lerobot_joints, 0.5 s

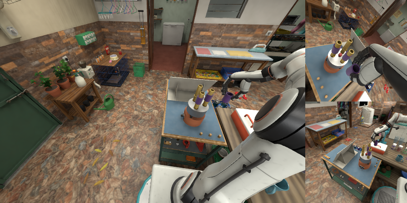R joints 40 11 87 12 83 -101, 565 -254 368, 0 -1 -100, 88 47 0, 34, tips 21 37 176, 34 92 178, 9 93 178, -15 61 80, -31 60 72. Torso joints 481. Base. Camera 22 165 790, 70 9 -70, 13 -99 0
{"j1.pos": 40.0, "j2.pos": 11.1, "j3.pos": 87.2, "j4.pos": 12.3, "j5.pos": 83.1, "j6.pos": -101.5, "grip.pos": 25, "thumb_x.pos": 21.5, "thumb_y.pos": 36.8, "thumb_z.pos": 176.1, "index_x.pos": 34.0, "index_y.pos": 92.2, "index_z.pos": 178.0, "middle_x.pos": 9.1, "middle_y.pos": 92.8, "middle_z.pos": 177.5, "ring_x.pos": -14.6, "ring_y.pos": 60.9, "ring_z.pos": 79.6, "little_x.pos": -31.3, "little_y.pos": 59.9, "little_z.pos": 72.3, "t1.pos": 480.8, "forward.pos": 0.0, "left.pos": 0.0, "turn_left.pos": 0.0}

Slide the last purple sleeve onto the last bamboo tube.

{"j1.pos": 30.3, "j2.pos": 11.2, "j3.pos": 77.4, "j4.pos": 7.2, "j5.pos": 86.4, "j6.pos": -88.1, "grip.pos": 14, "thumb_x.pos": 23.2, "thumb_y.pos": 50.3, "thumb_z.pos": 173.2, "index_x.pos": 32.9, "index_y.pos": 85.6, "index_z.pos": 176.4, "middle_x.pos": 8.5, "middle_y.pos": 87.0, "middle_z.pos": 175.7, "ring_x.pos": -15.0, "ring_y.pos": 61.4, "ring_z.pos": 79.3, "little_x.pos": -30.4, "little_y.pos": 59.3, "little_z.pos": 72.6, "t1.pos": 480.7, "forward.pos": 0.0, "left.pos": -0.1, "turn_left.pos": 0.0}
